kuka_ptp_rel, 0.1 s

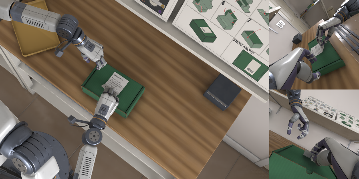R joints -26 35 -8 125 135 10 -99, 464 -213 963, 72 30 -63, 64 5 76, 0, tips 15 42 124, 23 54 125, 6 53 126, -10 43 56, -22 42 51. L joints 73 19 -83 91 81 -53 -11, 512 -93 997, 1 -4 -100, -17 98 -4, 36, tips 15 -21 124, 23 -72 125, 6 -73 126, -10 -40 66, -21 -39 60. Torso joints 777. Base. Camera 66 -520 2385, 31 15 -94, 60 -80 7

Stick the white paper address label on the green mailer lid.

R: PTP_REL {A1 -0.01, A2 -0.08, A3 0.09, A4 -0.15, A5 -0.03, A6 -0.18, A7 0.05}
L: PTP_REL {A1 0.40, A2 -3.51, A3 -0.31, A4 -3.50, A5 0.52, A6 -0.69, A7 -0.86}
